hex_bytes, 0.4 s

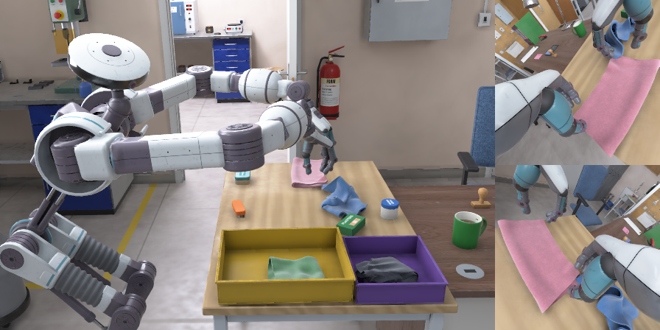R 235 686 1670, -8 100 -3, 91 8 41, 43, tips 21 27 153, 29 90 155, 6 89 155. L 264 686 1886, -6 100 5, -81 -8 57, 42, tips 22 -27 153, 30 -89 155, 6 -90 155. Base. Camera 757, -1 37 93, 100 3 0

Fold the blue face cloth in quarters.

7DD824712800800800A438008008008008008008008008007DD7E570E800800800A51800800800800800800800800800800800800
